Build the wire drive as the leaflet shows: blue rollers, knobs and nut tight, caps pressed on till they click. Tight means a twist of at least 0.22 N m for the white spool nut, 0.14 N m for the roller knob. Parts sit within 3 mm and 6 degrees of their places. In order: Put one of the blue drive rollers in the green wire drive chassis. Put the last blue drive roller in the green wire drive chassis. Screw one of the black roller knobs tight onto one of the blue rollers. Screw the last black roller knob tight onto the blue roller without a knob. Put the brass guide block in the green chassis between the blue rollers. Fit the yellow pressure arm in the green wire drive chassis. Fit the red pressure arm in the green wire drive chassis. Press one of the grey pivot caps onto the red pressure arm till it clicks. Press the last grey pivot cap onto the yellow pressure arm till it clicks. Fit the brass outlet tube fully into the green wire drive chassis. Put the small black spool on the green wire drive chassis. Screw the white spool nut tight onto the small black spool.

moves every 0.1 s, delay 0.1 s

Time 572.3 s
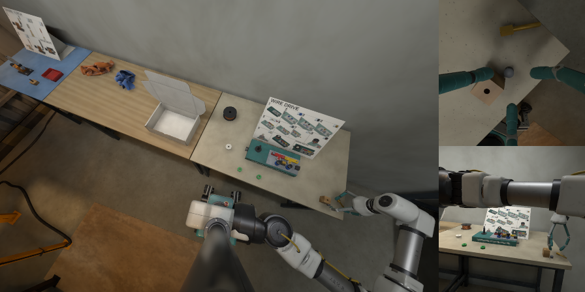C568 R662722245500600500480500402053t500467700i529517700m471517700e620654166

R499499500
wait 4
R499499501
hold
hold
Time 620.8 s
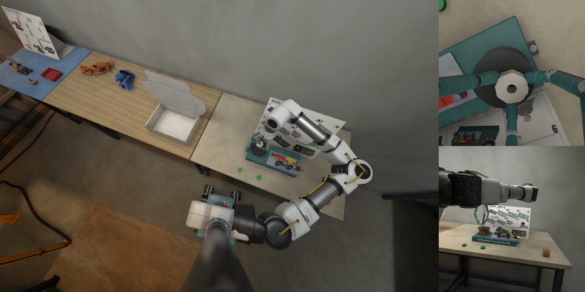C569 R561706331500600500476500597036t500476699i520513699m478513699e629645276

hold
hold
Ri480488493m521488493
R499499499
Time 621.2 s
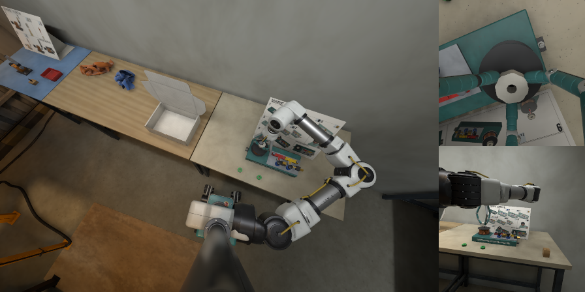C569 R563706331500600500472500596036t500476699i520513699m478513699e630645273

hold
hold
R499500499
R498502498
R498503498
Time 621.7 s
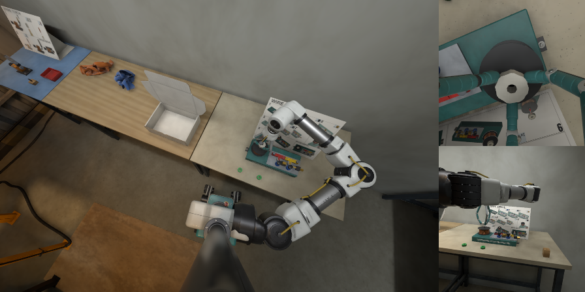C569 R564706331500600500472500596036t500476699i520512699m478513699e630645273

R498504498
R498504498
R498505498
R499505499
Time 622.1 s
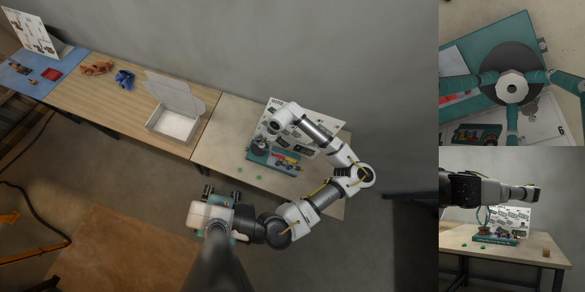C569 R563708330500600500472500596036t500476699i520512699m478513699e630646273

R499506499
R499506499
R499506499
R498505499
